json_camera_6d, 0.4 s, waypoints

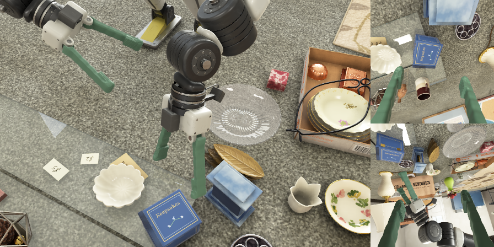R -135 -129 667, 82 53 22, 34 -76 56, 124. L -15 101 641, -11 87 48, 59 45 -67, 124. Camera 810, -1 -60 -80
{"right": {"position": [-0.135, -0.129, 0.667], "rotation": [-0.460, 0.383, 0.801, 0.339, -0.758, 0.557], "gripper": 0.124}, "left": {"position": [-0.015, 0.101, 0.641], "rotation": [0.796, -0.209, 0.568, 0.594, 0.446, -0.669], "gripper": 0.124}}

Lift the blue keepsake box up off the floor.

{"right": {"position": [-0.135, -0.077, 0.735], "rotation": [-0.460, 0.383, 0.801, 0.339, -0.758, 0.557], "gripper": 0.124}, "left": {"position": [-0.015, 0.155, 0.708], "rotation": [0.796, -0.208, 0.568, 0.595, 0.444, -0.670], "gripper": 0.124}}
